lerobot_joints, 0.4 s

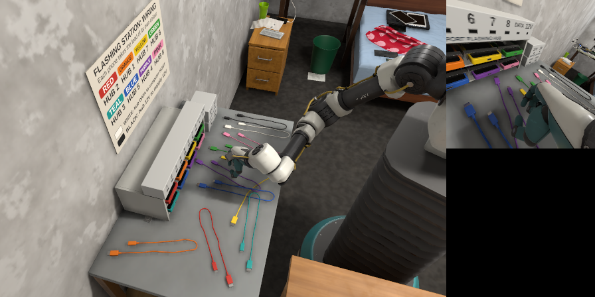R joints -7 38 98 -2 -102 138, 309 -563 831, 25 -23 -94, -65 -76 1, 10, tips 17 29 106, 17 65 108, 6 44 74, -10 41 64, -22 39 58. Torso joints 375. Base. Camera 873 -148 1768, -51 -40 -76, -62 78 0
{"j1.pos": -6.9, "j2.pos": 38.4, "j3.pos": 97.7, "j4.pos": -1.7, "j5.pos": -102.3, "j6.pos": 138.0, "grip.pos": 11, "thumb_x.pos": 17.3, "thumb_y.pos": 28.9, "thumb_z.pos": 106.3, "index_x.pos": 17.4, "index_y.pos": 64.9, "index_z.pos": 108.0, "middle_x.pos": 6.4, "middle_y.pos": 43.5, "middle_z.pos": 73.9, "ring_x.pos": -10.0, "ring_y.pos": 40.6, "ring_z.pos": 63.5, "little_x.pos": -21.9, "little_y.pos": 39.3, "little_z.pos": 57.5, "t1.pos": 374.8, "forward.pos": 0.0, "left.pos": 0.0, "turn_left.pos": 0.0}

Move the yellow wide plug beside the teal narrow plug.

{"j1.pos": -8.1, "j2.pos": 32.5, "j3.pos": 103.3, "j4.pos": -9.4, "j5.pos": -89.3, "j6.pos": 117.1, "grip.pos": 10, "thumb_x.pos": 17.5, "thumb_y.pos": 28.6, "thumb_z.pos": 106.1, "index_x.pos": 17.4, "index_y.pos": 65.1, "index_z.pos": 108.0, "middle_x.pos": 6.4, "middle_y.pos": 43.6, "middle_z.pos": 74.4, "ring_x.pos": -10.0, "ring_y.pos": 40.6, "ring_z.pos": 65.8, "little_x.pos": -20.9, "little_y.pos": 39.3, "little_z.pos": 59.4, "t1.pos": 374.8, "forward.pos": 0.0, "left.pos": 0.0, "turn_left.pos": 0.0}
